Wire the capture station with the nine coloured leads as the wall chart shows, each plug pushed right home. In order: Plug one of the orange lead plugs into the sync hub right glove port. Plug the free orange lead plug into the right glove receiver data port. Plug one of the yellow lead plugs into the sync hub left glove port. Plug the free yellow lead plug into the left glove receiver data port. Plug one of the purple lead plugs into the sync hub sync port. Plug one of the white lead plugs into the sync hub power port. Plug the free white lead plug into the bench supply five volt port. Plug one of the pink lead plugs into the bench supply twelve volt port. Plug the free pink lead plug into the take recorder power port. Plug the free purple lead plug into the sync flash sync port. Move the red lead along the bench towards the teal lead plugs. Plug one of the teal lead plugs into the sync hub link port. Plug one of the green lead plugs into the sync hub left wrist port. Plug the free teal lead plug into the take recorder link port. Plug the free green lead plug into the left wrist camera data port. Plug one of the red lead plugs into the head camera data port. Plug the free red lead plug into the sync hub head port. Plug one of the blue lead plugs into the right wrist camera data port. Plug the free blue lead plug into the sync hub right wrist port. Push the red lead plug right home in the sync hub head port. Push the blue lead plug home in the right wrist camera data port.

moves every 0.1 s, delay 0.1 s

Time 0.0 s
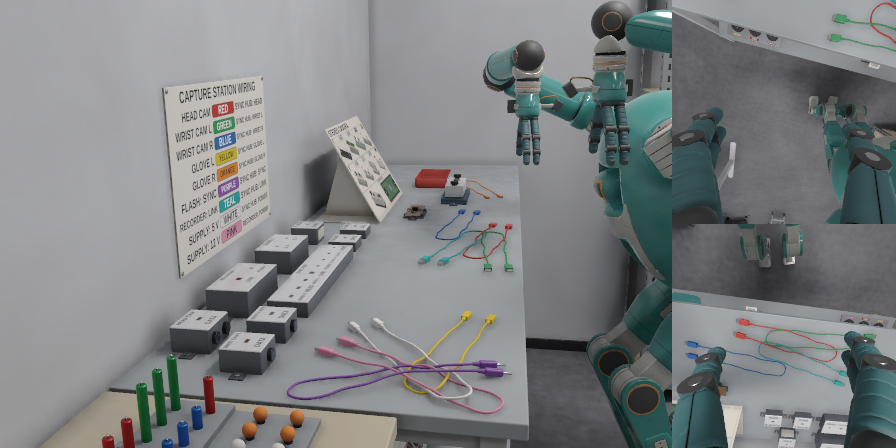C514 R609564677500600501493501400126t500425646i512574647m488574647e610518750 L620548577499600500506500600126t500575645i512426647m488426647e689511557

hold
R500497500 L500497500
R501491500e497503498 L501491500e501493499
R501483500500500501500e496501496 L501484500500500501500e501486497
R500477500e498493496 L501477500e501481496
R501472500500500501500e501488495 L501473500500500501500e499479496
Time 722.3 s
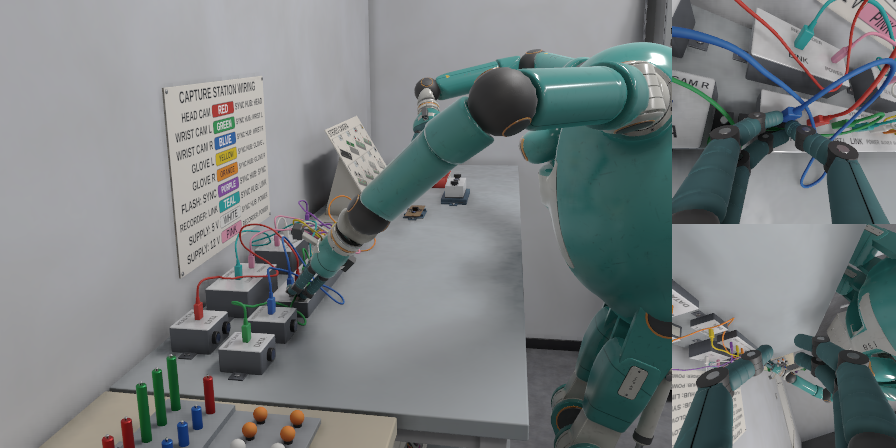C514 R555567700494567426592475471023t500479645i512519647m488519647e632514740 L473604557443569546526462589000t500509645i512491646m488500645e552518495

Lt500493497i500505499m500501500
Lt500492496m500502499
Lt500491496i500506498
Lt500490495m500503498
Lt500490496i500507498
hold
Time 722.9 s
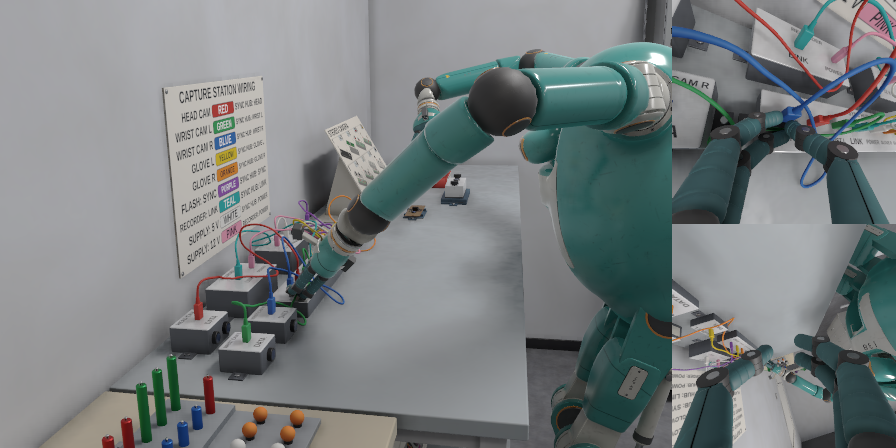C514 R555567700494567426592475470023t500479645i512519647m488519647e632514740 L473604557443569546526462589000t500509645i512491646m488500644e552518495

Lt500498498i500501500m500503499
Lt500504499
hold
Lt500504499i500500499
L500500501t500501500
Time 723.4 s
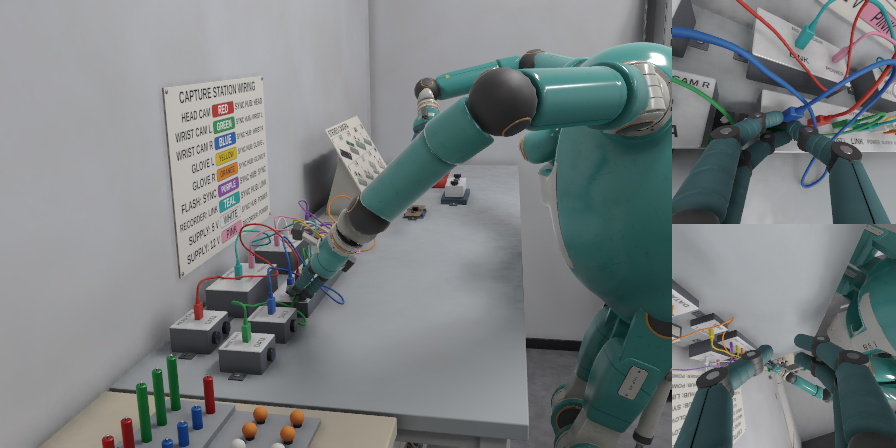C514 R555567700494567426592475470023t500479645i512519647m488519647e632514740 L473604557443569546526462589000t500513644i512492646m488502644e552518495

hold
Lt500499501i500500501
hold
hold
hold
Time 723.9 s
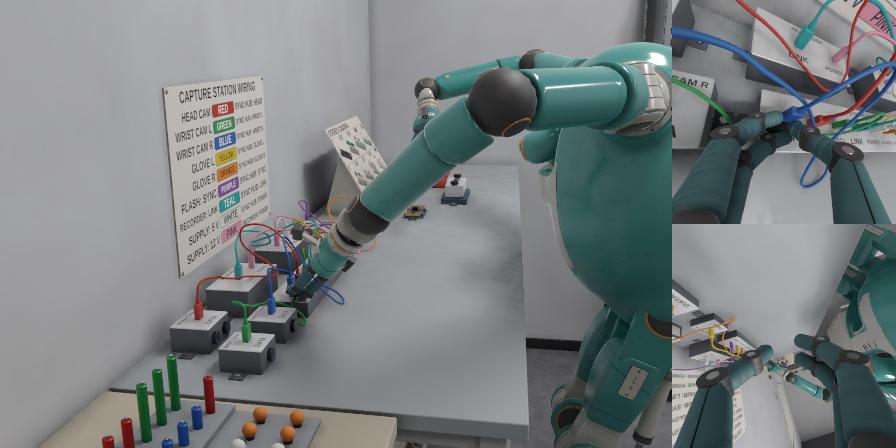C514 R555567700494567426592475470023t500479645i512519647m488519647e632514740 L473604557443569546526462589000t500513645i512491646m488503644e552518495

L500499500
L500497499
L499496499
L500497499
hold
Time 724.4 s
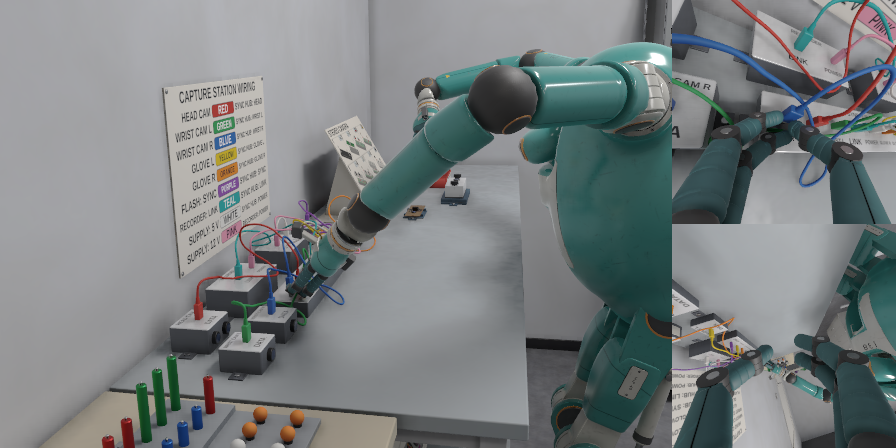C514 R555567700494567426592475470023t500479645i512519647m488519647e632514740 L473603557443569546526462589000t500513645i512491646m488503644e552516495

Li500499500
hold
hold
Lt500506500i500492500m500480503
Lt500508500i500489500m500477503
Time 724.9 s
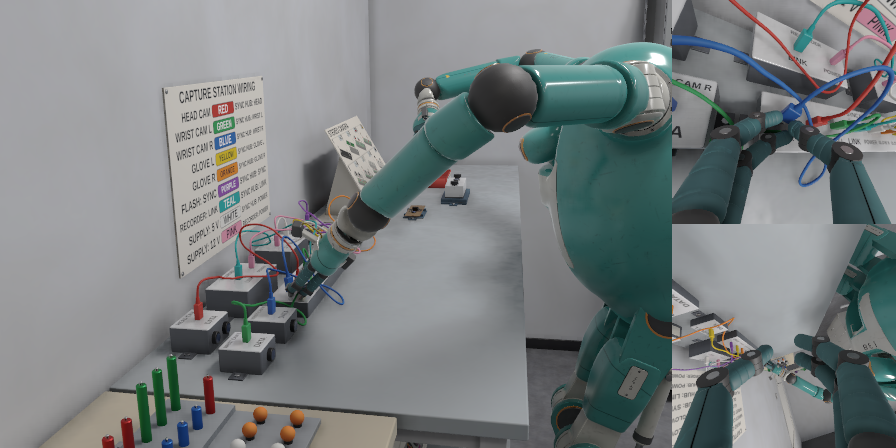C514 R555567700494567426592475470023t500479645i512519647m488519647e632514740 L473603556443569546526462589008t500516645i512487646m488494645e552516495

hold
Lt500504500
Lm500493501
Lm500494501
Lm500493501
Le503508495
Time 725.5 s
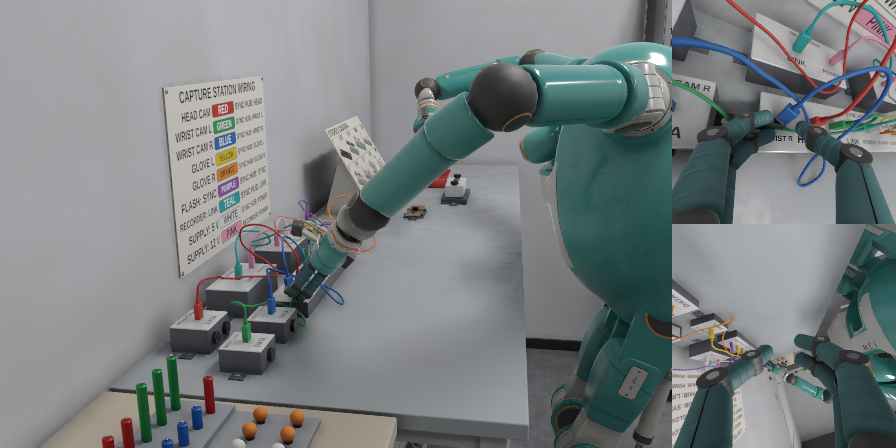C514 R555567700494567426592475470023t500479645i512519647m488519647e632514740 L473603557443569546526462589023t500521645i512480647m488483646e552516495

Lm500493501
Lm500493502e504511494
L500501499
Lm500493502e505513493
L499502499m500493502e506516492
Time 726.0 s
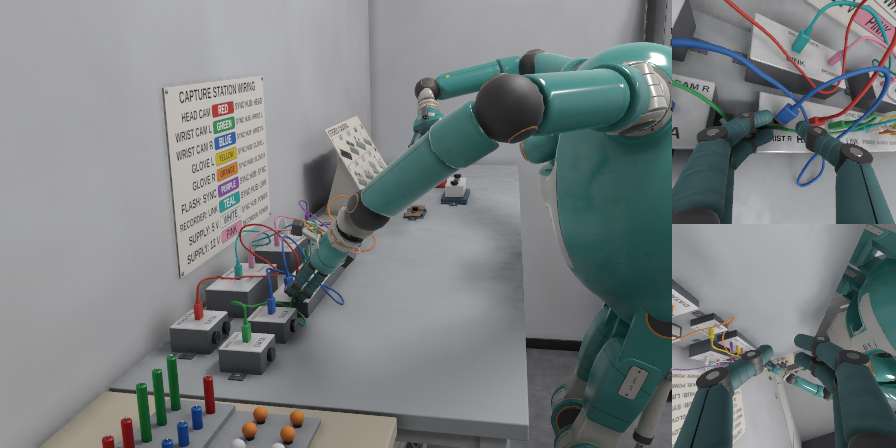C514 R555567700494567426592475470023t500479645i512519647m488519647e632514740 L473602557443569546526462589024t500521645i512480647m488480646e554521491

Lm500493502e506516493
Le507515494
L500502499e507515494
Le505510496
L500502499
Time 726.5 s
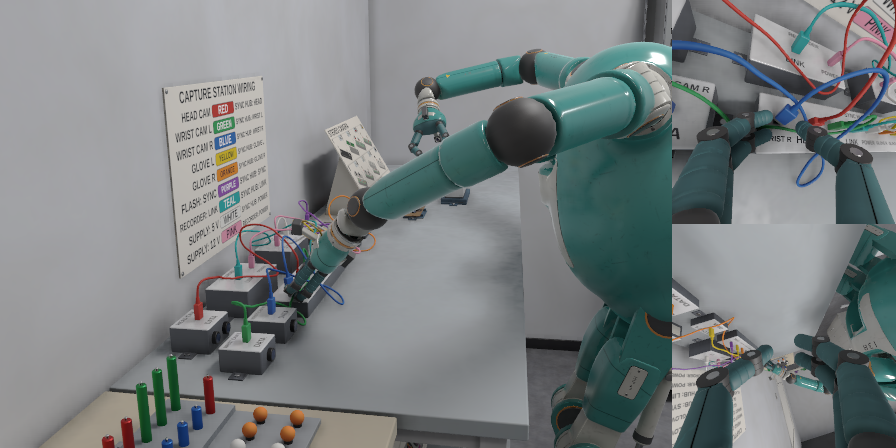C514 R555567700494567426592475471023t500479645i512519647m488519647e631514740 L473602557443569545526462589025t500521645i512480647m488479646e557528489

L500500499498501499500m500493502
L499499500495502497500
L498498500492503495500m500494502
L498497501491504494500
L498496502491504494500m500498501
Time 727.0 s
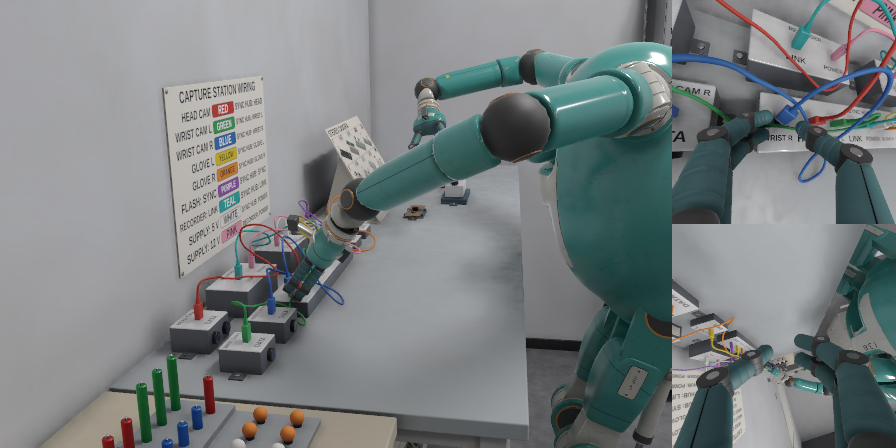C514 R555567700494567426592475471023t500479645i512519647m488519647e632514740 L473602557452578540527470592028t500521645i512480647m488474648e554525492

L497495502491504494500m500503499
L497495502490504494500m500505498
L498495503490504494500m500505498
L497496503491504494500m500503499
L496498503492503494500
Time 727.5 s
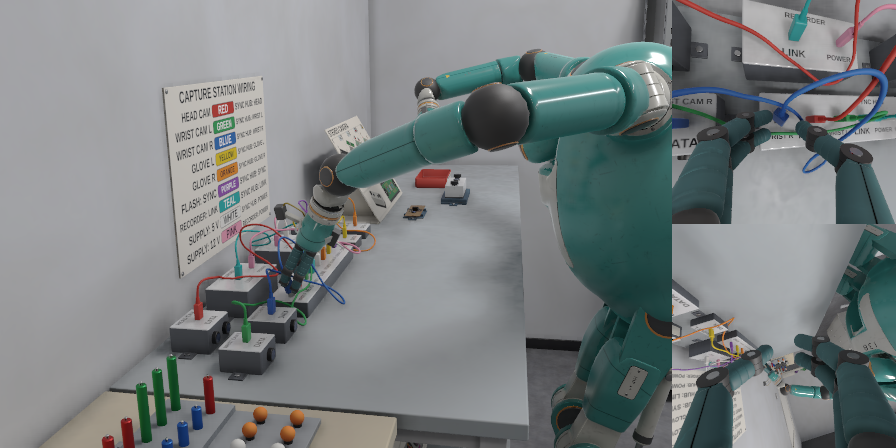C514 R555567700494567426592475470023t500479645i512519647m488519647e632514740 L472599558464588530531481593025t500521645i512480647m488479647e549523499

L496500503493503495500
L496500503494503496500
L498501502496501497500
L499500500498500499500
hold
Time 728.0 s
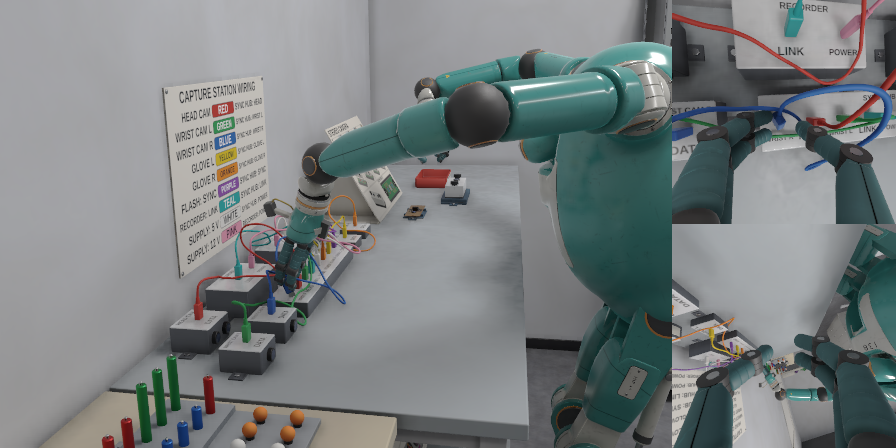C514 R555567700494567426592475470023t500479645i512519647m488519647e632514740 L471599559471593523533487593025t500521645i512479647m488479646e545523505

hold
hold
hold
L500500501499495498500
L500500501498489496500t500496499i500503499m500503499
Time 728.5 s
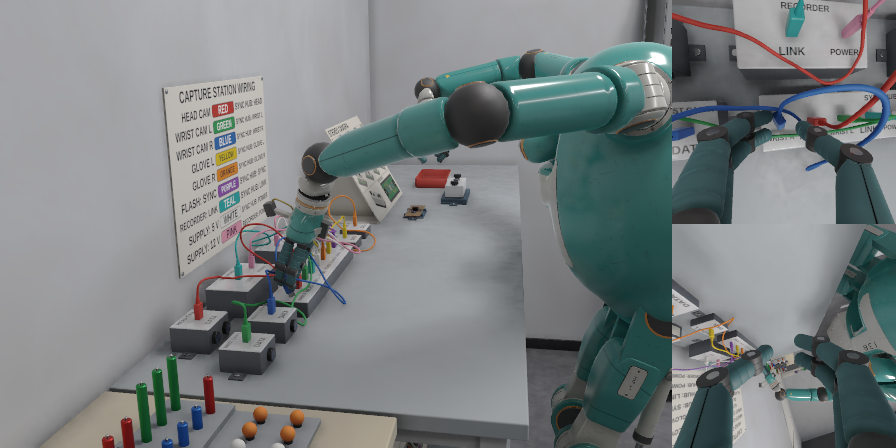C514 R555567700494567426592475470023t500479645i512519647m488519647e632514740 L471599559472594521528487595025t500521645i512480646m488479646e545522505

L499500502497485496500t500497500i500503500m500503500
L499499502496483495500t500498500i500501500m500501500
L499499501496482494500t500495498i500504499m500504499
L498499502496483494500t500499500i500501500m500500501
L498500501496483494500t500497499i500503499m500502499
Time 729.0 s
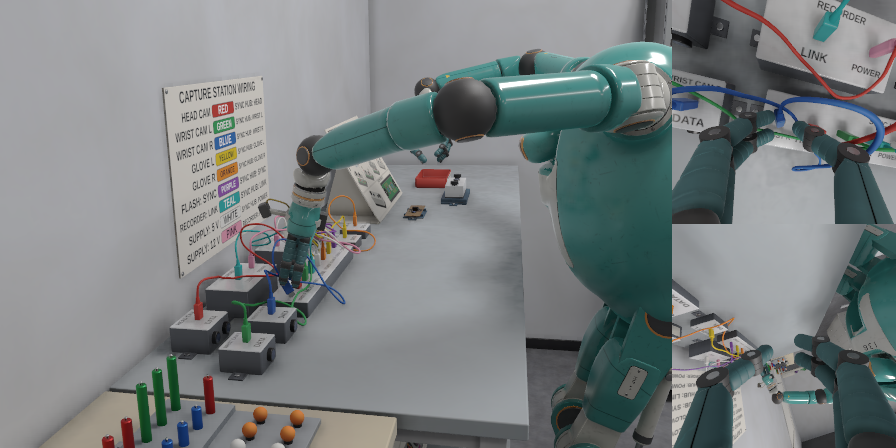C514 R555567700494567426592475470023t500479645i512519647m488519647e632514740 L470599559477597508498492600016t500516644i512483646m488483646e541521513

L498500502496482494500t500501502i500500501m500501501e493496519
L499500501496482495500t500499500i500501500m500502500
L498500502496483495500t500501501i500500501m500500501
L497499502497483494500t500501500
L498501501496483494500
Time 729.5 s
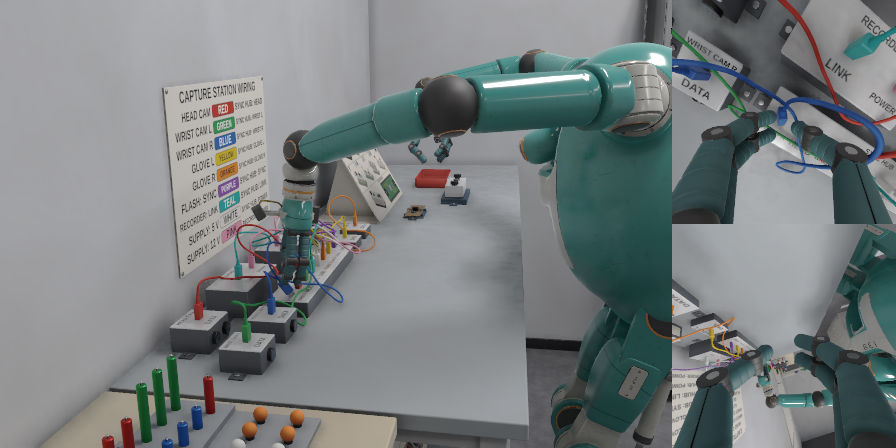C514 R555567700494567426592475470023t500479645i512519647m488519647e632514740 L469599560487599496465500594016t500517645i512484647m488483647e537521524

L499501501496483494500
L499500501496483495500
L498500501497484495500
L498500501497487496500
L499501501498493498500
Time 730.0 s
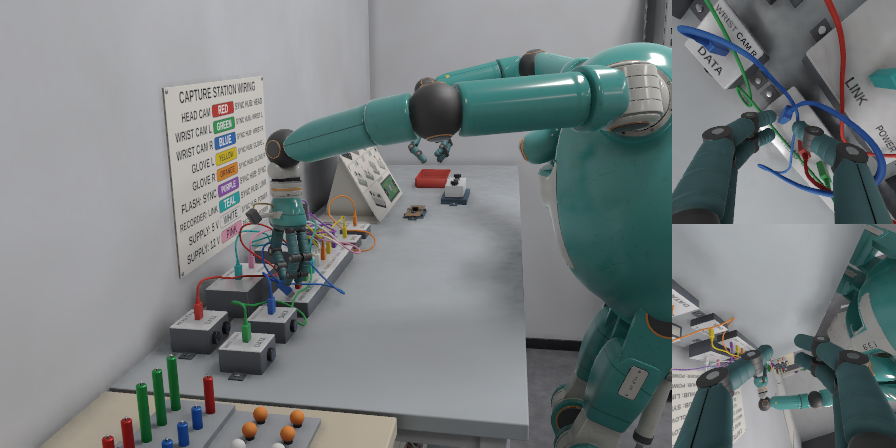C514 R555567700494567426592475470023t500479645i512519647m488519647e632514740 L469599560500599488439510578017t500518645i512484647m488483647e534524537

hold
L500500500500500500500
hold
L500500500
Lt500504500i500496500m500497500
